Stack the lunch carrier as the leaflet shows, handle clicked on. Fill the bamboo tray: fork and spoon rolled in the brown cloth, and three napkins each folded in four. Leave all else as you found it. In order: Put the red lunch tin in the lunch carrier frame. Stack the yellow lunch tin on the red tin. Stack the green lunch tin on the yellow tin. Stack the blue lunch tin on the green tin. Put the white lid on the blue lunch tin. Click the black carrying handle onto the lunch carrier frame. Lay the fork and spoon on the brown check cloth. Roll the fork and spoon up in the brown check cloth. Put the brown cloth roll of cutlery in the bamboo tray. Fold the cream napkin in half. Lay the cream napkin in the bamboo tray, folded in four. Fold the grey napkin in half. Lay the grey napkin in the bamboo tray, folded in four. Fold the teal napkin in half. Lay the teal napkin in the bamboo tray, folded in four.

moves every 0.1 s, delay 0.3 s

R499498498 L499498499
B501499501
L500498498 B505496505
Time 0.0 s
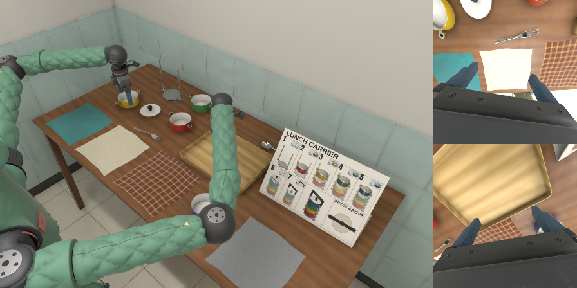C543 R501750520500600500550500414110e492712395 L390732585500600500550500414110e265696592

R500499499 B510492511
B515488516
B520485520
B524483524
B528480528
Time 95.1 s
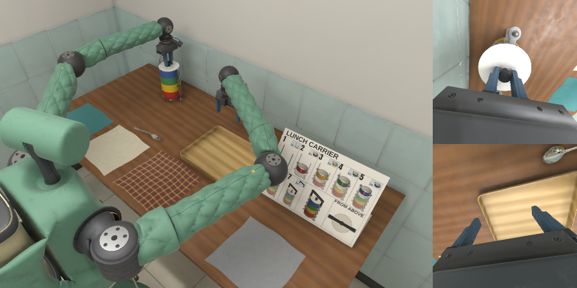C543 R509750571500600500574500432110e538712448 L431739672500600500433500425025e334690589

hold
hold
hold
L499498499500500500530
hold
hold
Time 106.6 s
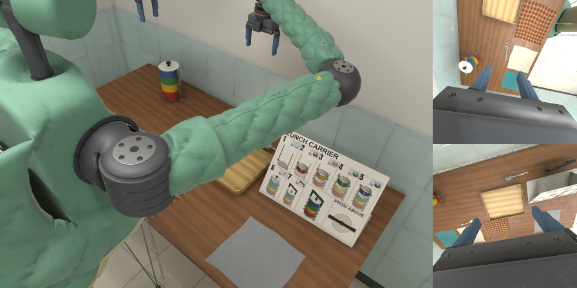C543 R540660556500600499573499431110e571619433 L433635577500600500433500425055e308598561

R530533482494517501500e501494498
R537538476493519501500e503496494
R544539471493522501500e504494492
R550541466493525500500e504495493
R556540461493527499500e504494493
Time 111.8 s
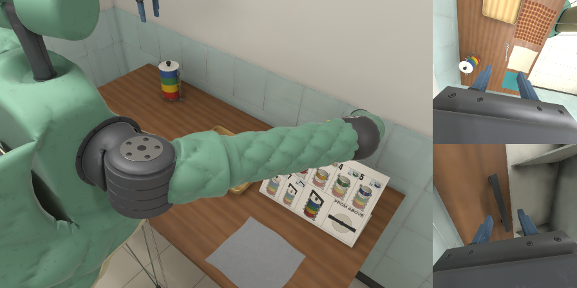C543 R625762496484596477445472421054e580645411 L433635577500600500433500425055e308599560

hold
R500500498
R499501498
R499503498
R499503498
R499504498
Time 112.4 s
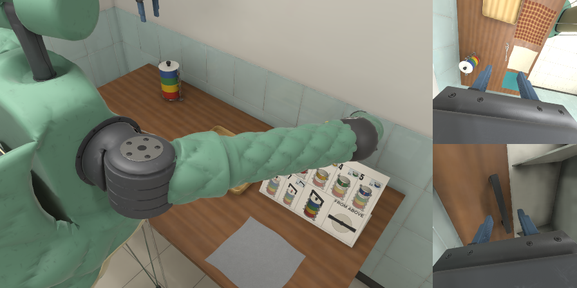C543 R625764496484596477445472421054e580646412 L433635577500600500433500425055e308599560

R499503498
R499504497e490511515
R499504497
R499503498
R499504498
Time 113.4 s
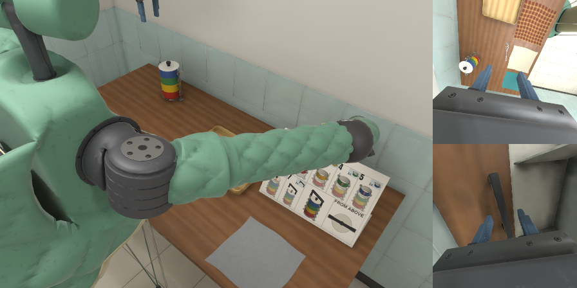C543 R624769496484596477445472421054e578649413 L433635577500600500433500425055e308599560

R499504498
R499504498
R499504498
R499504497
R499504497
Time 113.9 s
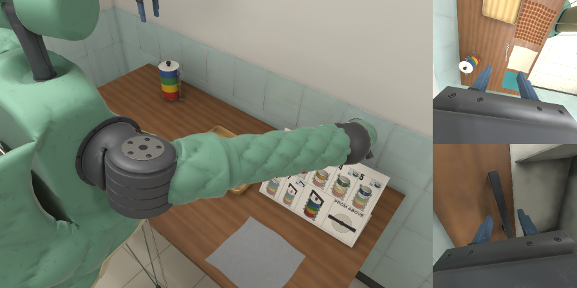C543 R623773496484596477445472421054e577652414 L433635577500600500433500425055e308599560

R499504498
R499504498
R499504497
R499504497
R499504498
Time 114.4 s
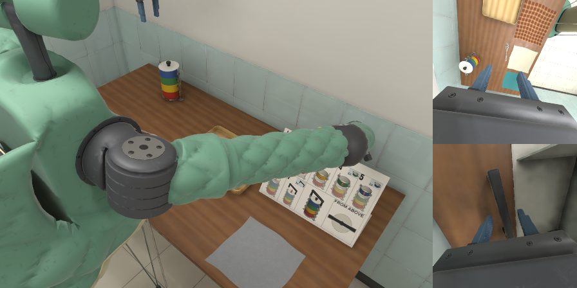C543 R623776496484596477445472421054e577654415 L433635577500600500433500425055e308599560

R499503498
R499501498
hold
hold
hold
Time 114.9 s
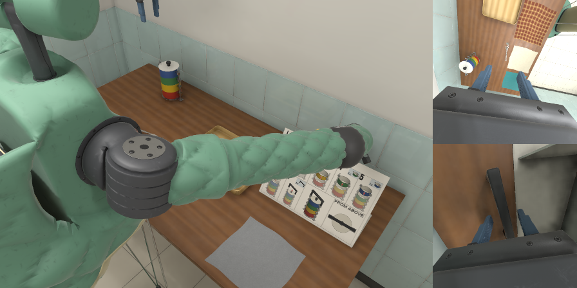C543 R623779495484596477445472421054e576656415 L433635577500600500433500425055e308599560

hold
R500498498501500500460
R500499498501500500460
R500499498500500500460
R499498498500500500465
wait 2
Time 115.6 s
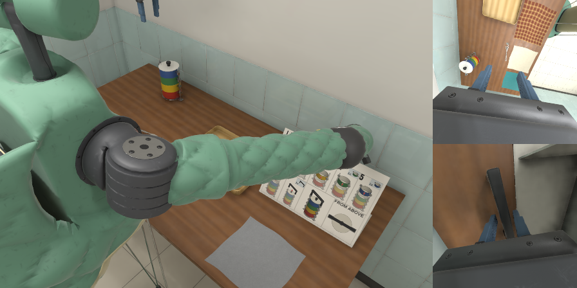C543 R623779495484596478445472421020e576656415 L433635577500600500433500425055e308599560

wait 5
R500493499
R500486499
R501479500e496494510
R501474500
R501467501
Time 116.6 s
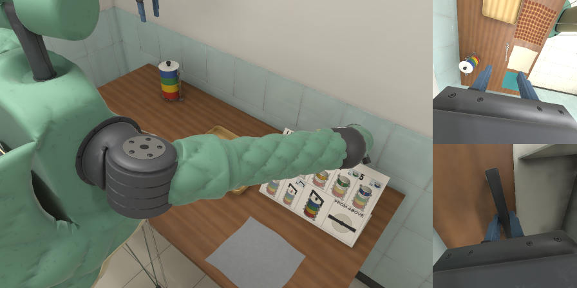C543 R623777495484596478445473421020e577654414 L433635577500600500433500425055e308599560

R501463500
R502461501
R501462501e500487507
R500461502e499483506
R499460501
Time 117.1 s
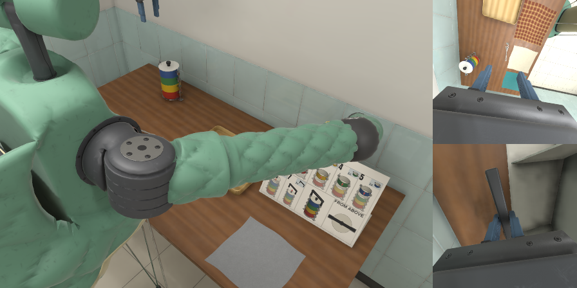C543 R624761496484596478445473421020e581642409 L433635577500600500433500425055e308599560

R498461501
R497463502
R496462502e498485509
R495462502
R495461503
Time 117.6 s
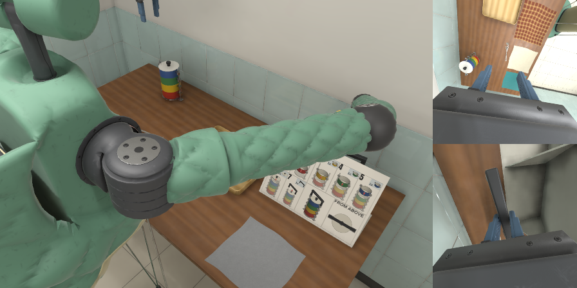C543 R623741498484596478445473421020e584629405 L433635577500600500433500425055e308599560

R495462502
R495463503
R494463503e496487510
R491467504
R488469507
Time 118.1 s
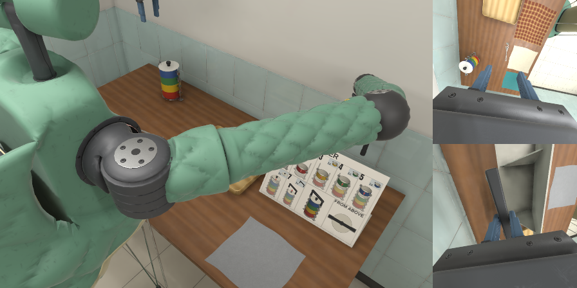C543 R621720500484596478445473421020e586617401 L433635577500600500433500425055e308599560

R484473509500501500500
R481477510
R477479513500501500500e493495521
R474483515e491494522
R471486516500501500500
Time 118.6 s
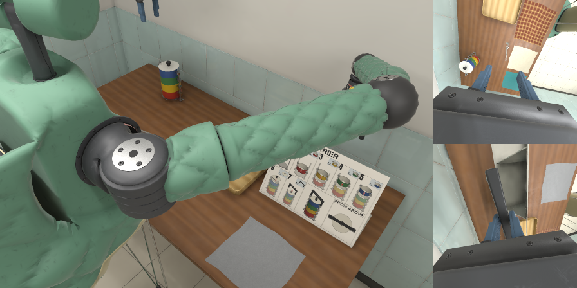C543 R614704505484596478444473421020e585608401 L433635577500600500433500425055e308599560

R470487516
R469487516500502500500
R470488516e491501524
R469488517e489498526
R470487517500501501500
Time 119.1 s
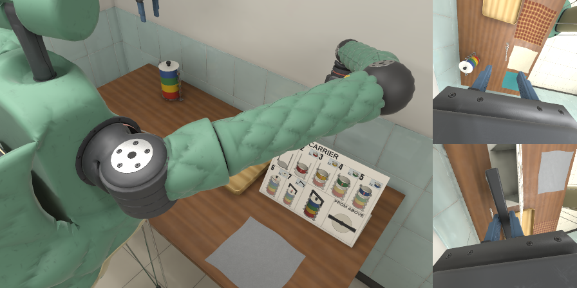C543 R599696514484596478443473422020e582603407 L433635577500600500433500425055e308599560

R470487517
R469487517500501500500
R471488516500502500500e487498526
R469487517
R469487517500501500500
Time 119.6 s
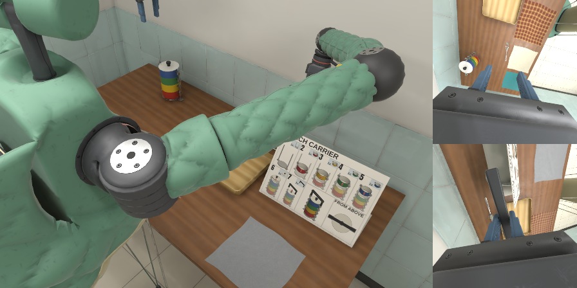C543 R583691524483596478442472424020e579600413 L433635577500600500433500425055e308599560

R469487517500501500500
R470487516
R470488516501501500500e485500527
R471488516501502500500e484499527
R470486517e483501528
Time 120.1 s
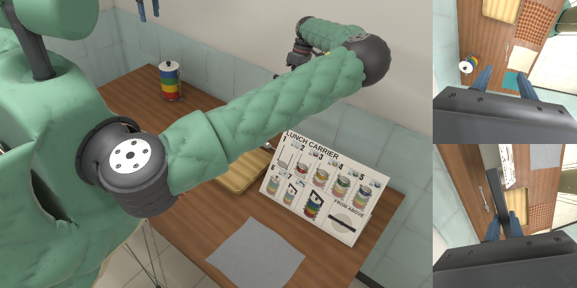C543 R565684535483596478439472425020e573596424 L433635577500600500433500425055e308599561

R470487516500501500500e483504528
R469487517500501500500e481503530
R470488517500502500500e481504529
R470488517e480503528
R469487516
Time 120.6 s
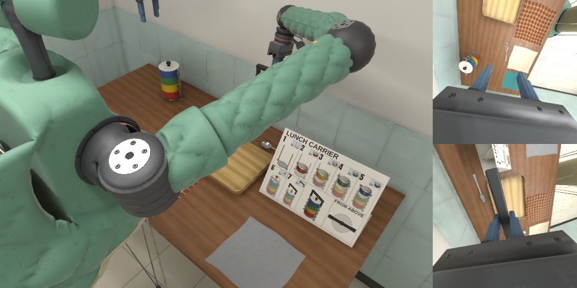C543 R548678545483596479438473427020e566592434 L433635577500600500433500425055e308599561

R471487515500501500500
R473488514
R479491511501501500500
R484493508
R489494505500501500500e486506518
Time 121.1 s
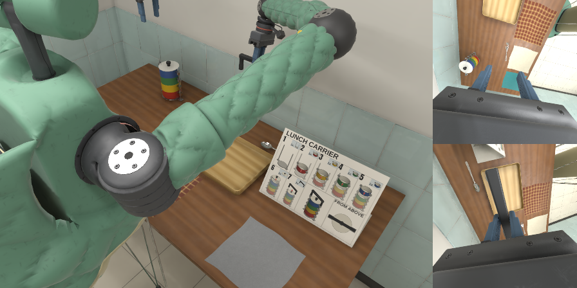C543 R532672555482596479436472428020e558590443 L433635577500600500433500425055e308599561

R494496501e488505515
hold
R500498498
hold
hold
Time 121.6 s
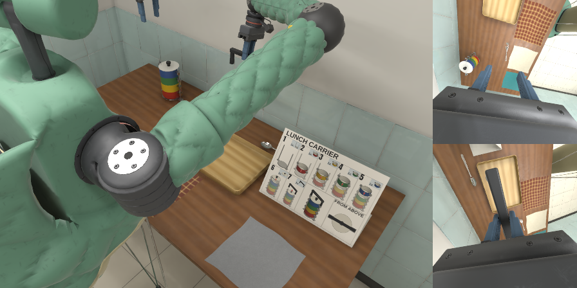C543 R525670559482596479435473429020e555588446 L433635577500600500433500425055e308599561

L500499498
R500502498 L500502498
R500508498e494519510 L500507498e507510503
R500514498e493526510 L500514498e507517503
R500519498e493531510 L500519498e507523503
R501522499e494532510 L501523498e506524503
R500526498e495534511 L500526498e506525503
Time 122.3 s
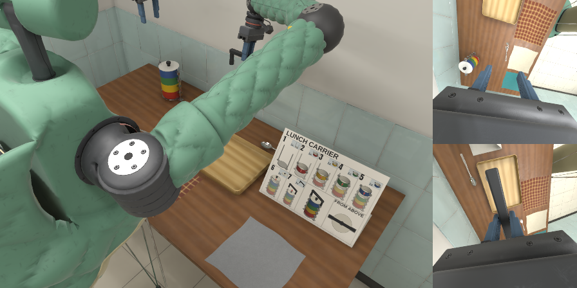C543 R525673559482596479435473429020e555593447 L433638577500600500433500425055e308603561

R500523498e495532510 L500523498e506523503
R500519498e494529510 L500518497e506520503
R500517498e494528510 L500517497e506520503
R500517497e494528510 L500517498e506519503
R500517498e494527510 L500517498e507519503
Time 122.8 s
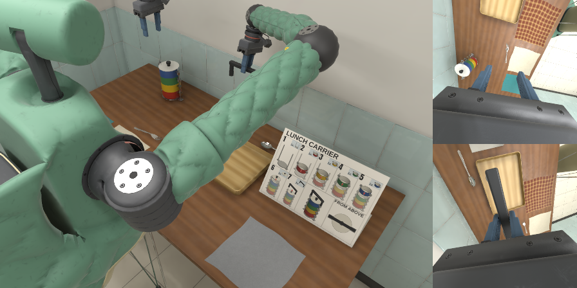C543 R525686560482596479435473429020e555604447 L433651577500600500433500425055e308613561

R500516498e493527510 L500516498e507519503
R500517499e494528510 L500517498e506520503
R500515499e494526510 L500515498e506518503
R500514498e494525509 L500515498e506516503
R500515497e494526509 L500516498e507518503
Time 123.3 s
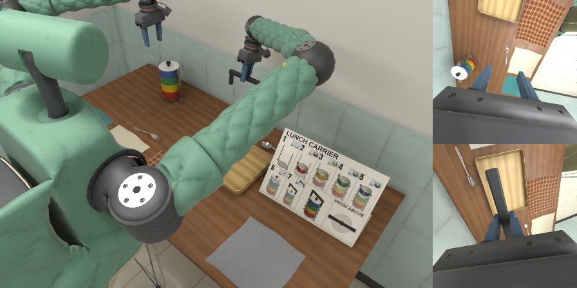C543 R525697559482596479435473429020e555616447 L433662577500600500433500425055e308626561

R500515498e494527509 L500515498e507519503
R500512498e493525509 L501511498e507518503
R500506498e493518509 L500505498e507511503
hold
hold
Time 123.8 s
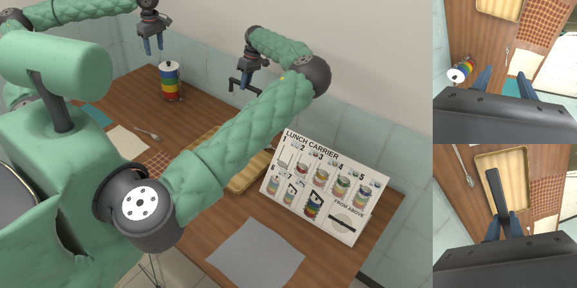C543 R525706559482596479435473429020e555625447 L433671577500600500433500425055e309635561

hold
hold
hold
hold
B500504499
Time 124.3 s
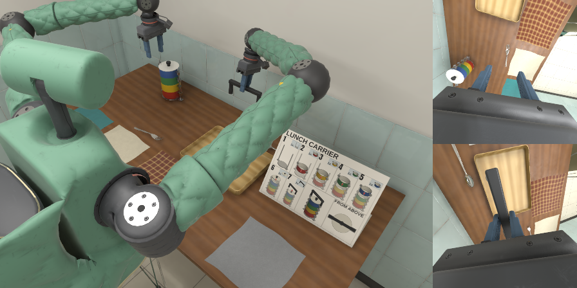C543 R525707559482596479435473429020e555626447 L433672576500600500433500425055e308636561

B500508499
L499499499 B500513500
B500517500
B500521500
B500525500
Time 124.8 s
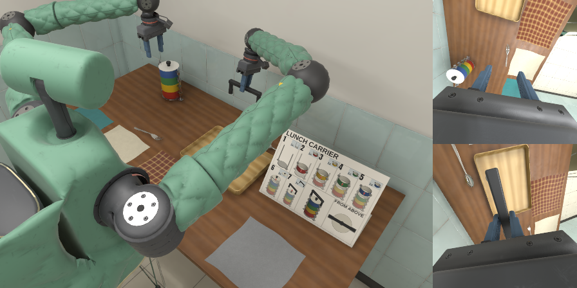C543 R524707560482596479435473429020e552626449 L432672578500600500433500425055e306636563

B500530499
B500532500
B500536500
B500540500
B500541500
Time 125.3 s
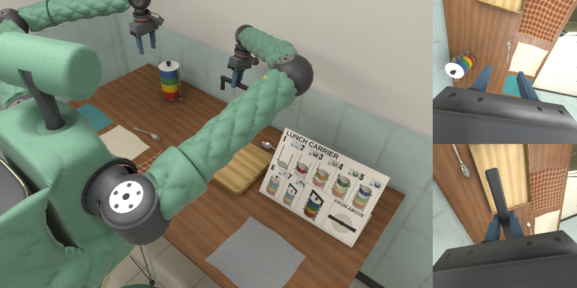C543 R514707570482596479435473429020e542626459 L422673587500600500433500426055e296636573

B500544500
B501546499
B501548499
B500549500
B500550500
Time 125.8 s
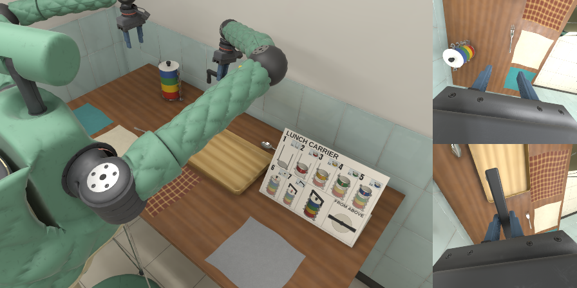C543 R499707583482596479435473429020e528626471 L407673601500600500433500426055e282636585

B500549500
B500551500
B500549499
B500549499
B500547500
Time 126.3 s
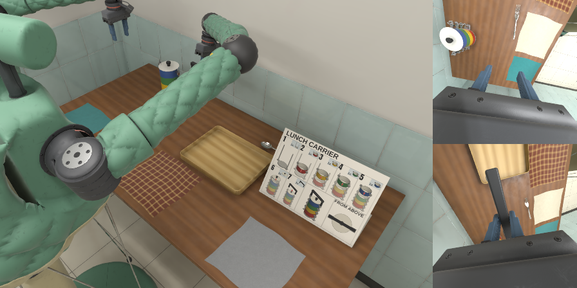C543 R478707603482596479435473429020e505626492 L385673620500600500433500426055e259636607

B500546500
B500543500
B500542500
B500538500
B500535499
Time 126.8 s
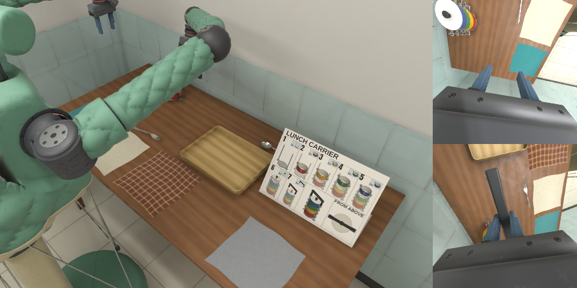C543 R459707620482596479435473429020e486626509 L367673638500600500433500426055e241636624

B500533499
B500528500
B500524500
B500521500
R501498498 B500517500
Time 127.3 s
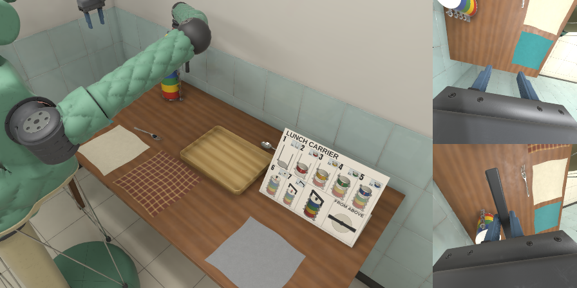C543 R445707633482596479435473430020e472626521 L352673651500600500433500426055e227636637

B500512500
B500507500
hold
hold
hold
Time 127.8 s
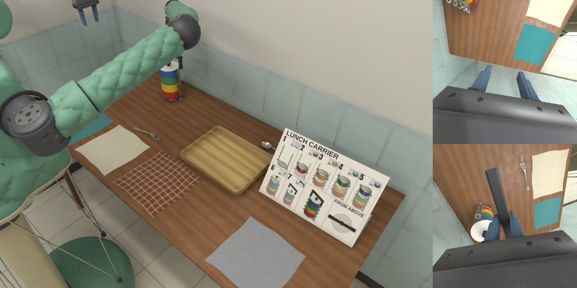C543 R438707639482596479435473430020e467626526 L346673657500600500433500426055e222636642

hold
hold
R498499502
R498499506
R498500510501500500500
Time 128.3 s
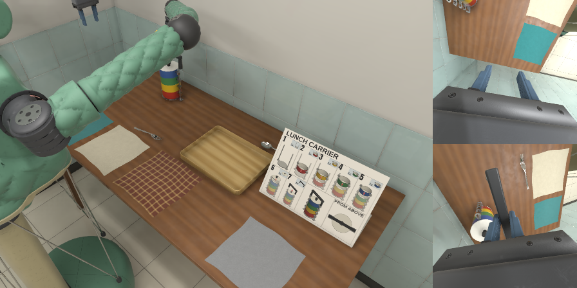C543 R438707639482596480435473429020e466626527 L346672657500600500433500426055e221636643

R497501513
R496501517501500499500
R494501521
R493502522501500499500
R494502522502501499500e474516528
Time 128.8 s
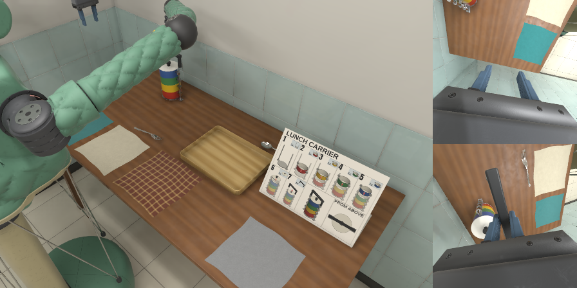C543 R436708646482596480435473429020e462629533 L345673658500600500433500426055e221636643

R495501522e472517529
R495501522e470520528
R495502522502500500500
R495503521502500499500
R495504519
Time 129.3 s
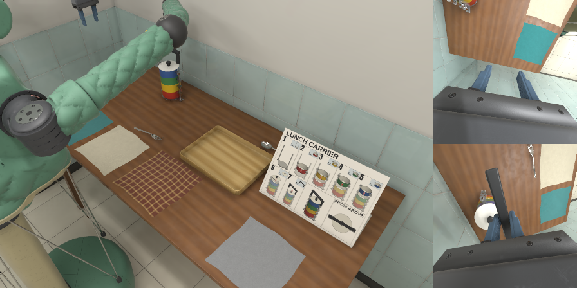C543 R434710658483597482434475430020e453633541 L345673658500600500433500426055e221636643

R496507516501500499500
R498512510
R498516505
R500517501
R500515498
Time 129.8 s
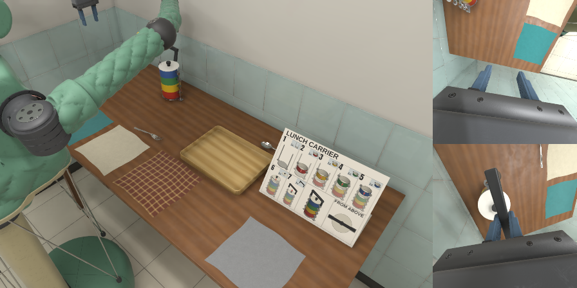C543 R431714670484597483433477429017e441641552 L345673658500600500433500426055e221636643

R500511497e484516512
R500508498
hold
R500500497
hold
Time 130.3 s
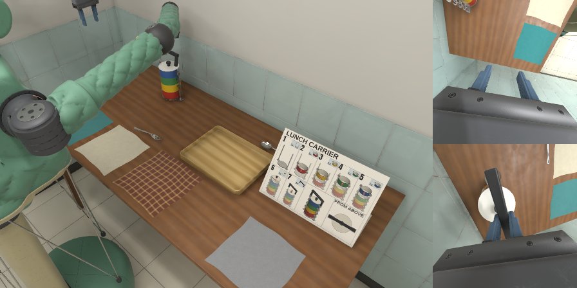C543 R431722671484597484433477429017e440645553 L346673657500600500433500426055e221636643

hold
R500498498
hold
hold
hold
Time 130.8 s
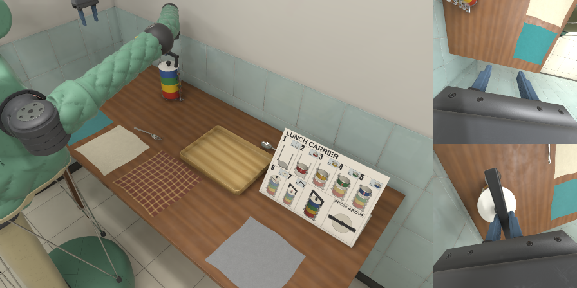C543 R431723671484597484433477429017e440645554 L345673658500600500433500426055e221636643

R499498498
R499498499
hold
hold
hold
R500498497501500499500
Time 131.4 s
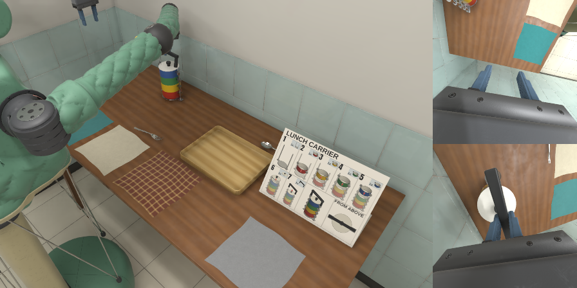C543 R430723672484597484433477429017e440645554 L345673657500600500433500426055e221636643

R500498498502500499500
R501498498503500498500
R501499498503500497500
R501499498504500497500
R500499498505499496500
R501498499505499496500
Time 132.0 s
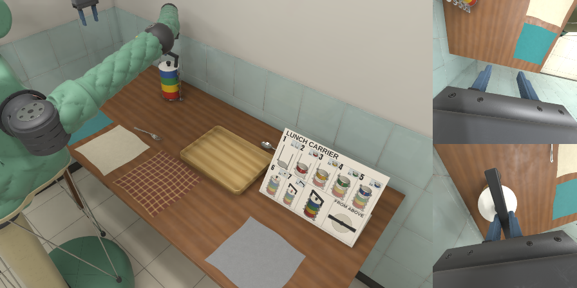C543 R431723672486598487433481428017e442644553 L345673657500600500433500426055e221636643

R501498499505500496500
R501499499505500496500
R501499498504500497500
R501498498503500497500
hold
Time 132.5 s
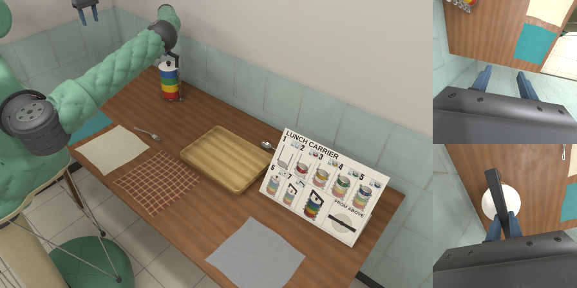C543 R431724672493600494432491427017e445640550 L345673657500600500433500426055e221636643

R500498498501500499500
R500499498
hold
hold
hold
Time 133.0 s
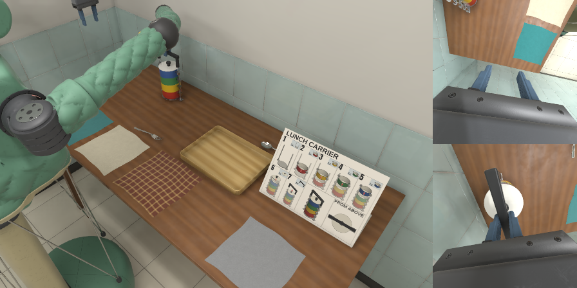C543 R431724672498600499432498426017e446638548 L345673658500600500433500426055e221636643

R500499498
R500500498
R500501498
R500501498
R500501498
R500501498
R500501498
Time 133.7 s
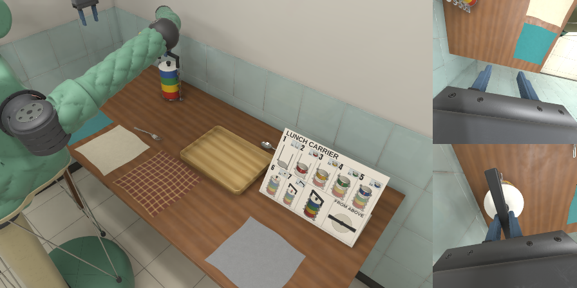C543 R431725672497600499432498427017e446639549 L345673657500600500433500426055e221636643

R500501498
R500501498
R500501498
R500502498
R500502498
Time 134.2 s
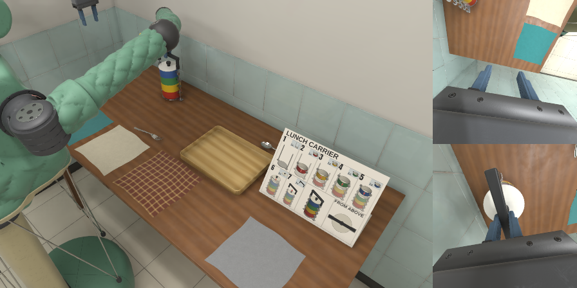C543 R431727672497600499432498426017e446640549 L345673657500600500433500426055e221636643

R500502498
R500501498e487512512
R500501498
R500501498
R500501498
